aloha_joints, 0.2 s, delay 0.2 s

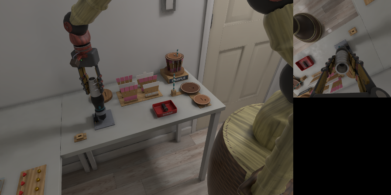R joints -29 33 24 68 0 54 70, 645 339 210, 0 -1 -100, 66 76 0, 46. Torso joints 256. Base. Camera -70 489 667, 69 -39 -61, -53 -84 -6
[-0.507, 0.585, 0.423, 1.180, -0.008, 0.950, 1.226, 0.35, 0.256, 0.000, 0.000, 0.000]

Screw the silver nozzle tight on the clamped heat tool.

[-0.506, 0.583, 0.426, 1.181, -0.009, 0.945, 1.932, 0.28, 0.256, 0.000, 0.000, 0.000]
